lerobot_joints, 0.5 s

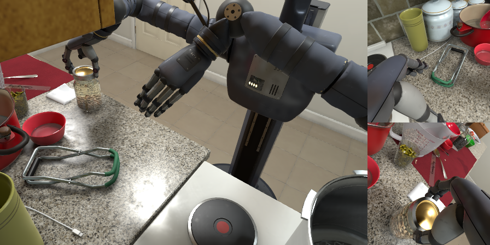R joints 136 78 -119 116 67 -109 95, 440 -473 135, 0 0 -100, 36 -93 0, 64, tips 17 7 124, 24 85 125, 6 88 125, -10 43 56, -22 41 51. L joints 109 10 -77 95 76 -78 95, 489 -143 228, -6 -44 -89, -100 7 4, 96, tips 15 12 123, 21 -106 124, 4 -106 125, -13 -107 122, -28 -104 102. Torso joints 618. Camera 887 157 559, -67 -38 -64, -56 83 9
{"right_j1.pos": 136.4, "right_j2.pos": 78.4, "right_j3.pos": -118.5, "right_j4.pos": 115.7, "right_j5.pos": 67.3, "right_j6.pos": -108.6, "right_j7.pos": 95.5, "right_grip.pos": 67, "right_thumb_x.pos": 16.6, "right_thumb_y.pos": 7.4, "right_thumb_z.pos": 124.5, "right_index_x.pos": 23.7, "right_index_y.pos": 85.3, "right_index_z.pos": 125.2, "right_middle_x.pos": 6.1, "right_middle_y.pos": 87.6, "right_middle_z.pos": 125.1, "right_ring_x.pos": -10.1, "right_ring_y.pos": 43.1, "right_ring_z.pos": 55.8, "right_little_x.pos": -21.7, "right_little_y.pos": 41.5, "right_little_z.pos": 50.9, "left_j1.pos": 108.6, "left_j2.pos": 9.9, "left_j3.pos": -76.6, "left_j4.pos": 95.3, "left_j5.pos": 76.2, "left_j6.pos": -78.1, "left_j7.pos": 94.7, "left_grip.pos": 100, "left_thumb_x.pos": 15.1, "left_thumb_y.pos": 12.0, "left_thumb_z.pos": 123.1, "left_index_x.pos": 21.1, "left_index_y.pos": -105.6, "left_index_z.pos": 124.2, "left_middle_x.pos": 4.0, "left_middle_y.pos": -106.2, "left_middle_z.pos": 125.3, "left_ring_x.pos": -12.5, "left_ring_y.pos": -106.9, "left_ring_z.pos": 121.5, "left_little_x.pos": -28.1, "left_little_y.pos": -104.4, "left_little_z.pos": 102.2, "t1.pos": 617.7}

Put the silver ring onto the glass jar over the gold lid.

{"right_j1.pos": 136.5, "right_j2.pos": 73.7, "right_j3.pos": -116.4, "right_j4.pos": 116.6, "right_j5.pos": 72.1, "right_j6.pos": -111.5, "right_j7.pos": 100.3, "right_grip.pos": 51, "right_thumb_x.pos": 17.5, "right_thumb_y.pos": 36.3, "right_thumb_z.pos": 120.6, "right_index_x.pos": 21.9, "right_index_y.pos": 71.5, "right_index_z.pos": 124.2, "right_middle_x.pos": 7.1, "right_middle_y.pos": 73.0, "right_middle_z.pos": 123.7, "right_ring_x.pos": -10.1, "right_ring_y.pos": 42.8, "right_ring_z.pos": 55.8, "right_little_x.pos": -21.0, "right_little_y.pos": 40.7, "right_little_z.pos": 51.5, "left_j1.pos": 98.0, "left_j2.pos": 5.9, "left_j3.pos": -76.5, "left_j4.pos": 97.8, "left_j5.pos": 61.6, "left_j6.pos": -61.8, "left_j7.pos": 109.8, "left_grip.pos": 100, "left_thumb_x.pos": 15.0, "left_thumb_y.pos": 12.0, "left_thumb_z.pos": 123.1, "left_index_x.pos": 21.1, "left_index_y.pos": -105.6, "left_index_z.pos": 124.2, "left_middle_x.pos": 4.0, "left_middle_y.pos": -106.2, "left_middle_z.pos": 125.3, "left_ring_x.pos": -12.6, "left_ring_y.pos": -106.9, "left_ring_z.pos": 121.5, "left_little_x.pos": -28.1, "left_little_y.pos": -104.4, "left_little_z.pos": 102.2, "t1.pos": 619.2}
